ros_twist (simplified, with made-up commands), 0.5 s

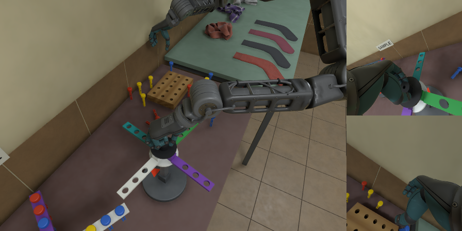R 282 -209 248, 0 0 -100, 57 -82 0, 60, tips 15 9 124, 21 84 125, 4 84 125, -12 85 122. L 508 322 248, -1 1 -100, -92 39 1, 25, tips 15 -26 124, 24 -67 126, 6 -66 125, -10 -42 56. Base. Camera 661 677 797, -31 -60 -74, -90 45 2

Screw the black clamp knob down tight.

right_twist: {linear: {x: 0.000, y: 0.000, z: 0.000}, angular: {x: 0.00, y: 0.00, z: 0.00}}
right_gripper: {position: 0.060}
right_thumb: {thumb_x: 0.000, thumb_y: 0.000, thumb_z: 0.000}
right_index: {index_x: 0.000, index_y: 0.000, index_z: 0.000}
right_middle: {middle_x: 0.000, middle_y: 0.000, middle_z: 0.000}
right_ring: {ring_x: 0.000, ring_y: 0.000, ring_z: 0.000}
left_twist: {linear: {x: 0.002, y: -0.001, z: 0.000}, angular: {x: 0.01, y: 0.00, z: -1.69}}
left_gripper: {position: 0.010}
left_thumb: {thumb_x: 0.000, thumb_y: 0.000, thumb_z: 0.000}
left_index: {index_x: 0.000, index_y: 0.000, index_z: 0.000}
left_middle: {middle_x: 0.000, middle_y: 0.000, middle_z: 0.000}
left_ring: {ring_x: 0.000, ring_y: 0.000, ring_z: 0.000}
cmd_vel: {linear: {x: 0.000, y: 0.000}, angular: {z: 0.000}}
